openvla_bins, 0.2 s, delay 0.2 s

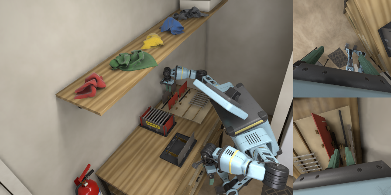R 215 -73 2146, 14 78 61, -82 -26 52, 20. L 358 447 1290, 13 78 62, -11 -61 79, 110. Base. Camera 2275, -14 -78 -62

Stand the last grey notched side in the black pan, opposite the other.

128 124 141 128 128 128 46 128 128 128 128 128 128 255 128 128 128
